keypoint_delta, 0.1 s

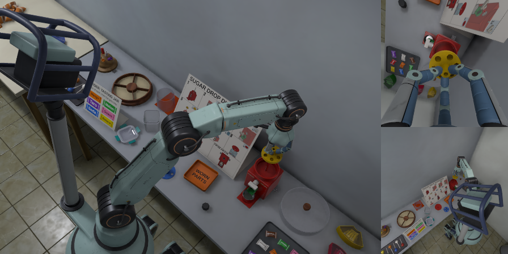R 312 1047 682, 0 100 1, 77 -1 64, 13, tips 0 -13 146, 15 8 146, -12 8 146. Base. Camera 1324, 1 80 60, 100 -1 0

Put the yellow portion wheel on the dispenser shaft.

R500535500510500508490500492t501504498i492497497m505498498 B500500500
